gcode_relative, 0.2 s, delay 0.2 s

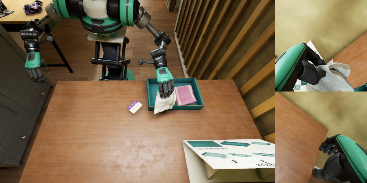R 529 -190 169, 20 15 -97, 94 24 23, 53, tips 15 13 124, 21 81 125, 4 82 125, -13 81 121, -28 83 110. L 562 461 179, 55 24 -80, -80 -12 -59, 3, tips 10 -32 124, 22 -50 125, 4 -51 127, -13 -50 123, -28 -49 110. Base. Camera 941 390 774, -54 -8 -84, -15 99 0

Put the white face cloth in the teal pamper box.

T1 G91 G1 X0.0 Y0.0 Z0.0 A0.0 B0.0 C0.0 S53.6
T2 G91 G1 X1.0 Y1.0 Z-11.4 A0.2 B-1.2 C-0.8 S0.0
